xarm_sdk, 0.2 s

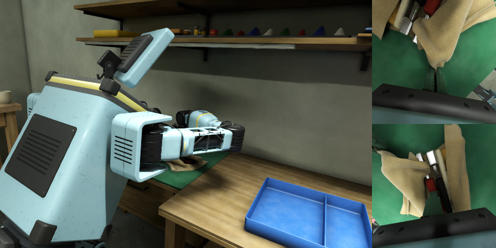R 502 -88 31, 2 6 -100, 100 -9 1, 0. L 433 45 25, -1 -3 -100, -95 -32 2, 3. Base. Camera -428 -712 513, 81 53 -27, 56 -83 5
right.set_servo_cartesian([502.2, -88.4, 31.3, 179.2, -3.6, 84.9])
right.set_gripper_position(0)
left.set_servo_cartesian([432.7, 45.1, 25.0, 179.1, -1.7, -71.4])
left.set_gripper_position(24)
base.move(0.0, 0.0, 0.0)

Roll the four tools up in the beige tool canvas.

right.set_servo_cartesian([501.7, -88.8, 23.3, 179.6, -3.7, 84.8])
left.set_servo_cartesian([426.3, 39.2, 27.9, 179.7, -3.4, -62.9])
left.set_gripper_position(34)
